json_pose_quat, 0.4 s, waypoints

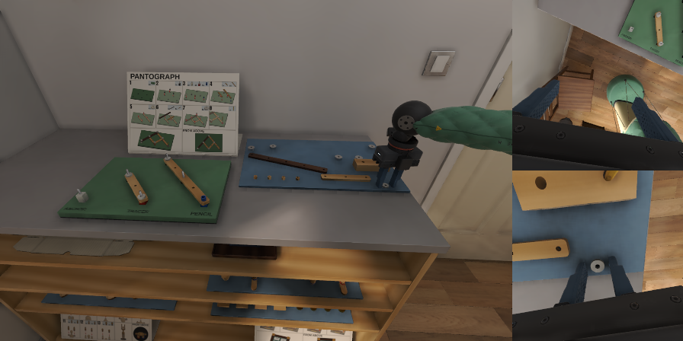R 679 -470 22, 0 0 -100, -3 -100 0, 33. L 548 541 486, 0 0 -100, 0 -100 0, 110. Base. Head -6 34. Camera 146 -10 466, 82 -9 -57, -11 -99 0
{"right": {"position": [0.679, -0.470, 0.022], "rotation": [0.001, -1.000, 0.017, 0.000], "gripper": 0.033}, "left": {"position": [0.548, 0.541, 0.486], "rotation": [0.000, -1.000, 0.000, 0.001], "gripper": 0.110}, "base": [0.000, 0.000, 0.000], "head": [-0.112, 0.594]}

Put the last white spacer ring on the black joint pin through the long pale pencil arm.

{"right": {"rotation": [0.001, -1.000, 0.012, 0.001], "gripper": 0.002}, "left": {"rotation": [-0.001, -1.000, 0.000, 0.001]}}
